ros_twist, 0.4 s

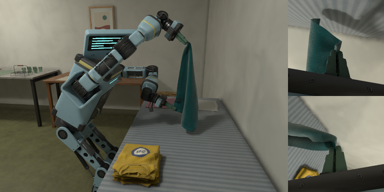R 641 -97 1345, 68 -38 -62, 55 -29 78, 3. L 593 -44 922, 91 -13 -39, 16 99 4, 3. Base. Camera 609 -1327 1388, -16 94 -29, 99 16 -1

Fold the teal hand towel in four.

right_twist: {linear: {x: -0.017, y: -0.037, z: -0.027}, angular: {x: 0.02, y: 0.04, z: 0.13}}
right_gripper: {position: 0.000}
left_twist: {linear: {x: -0.013, y: 0.042, z: 0.053}, angular: {x: 0.35, y: 0.14, z: -0.21}}
left_gripper: {position: 0.000}
cmd_vel: {linear: {x: 0.000, y: 0.000}, angular: {z: 0.000}}
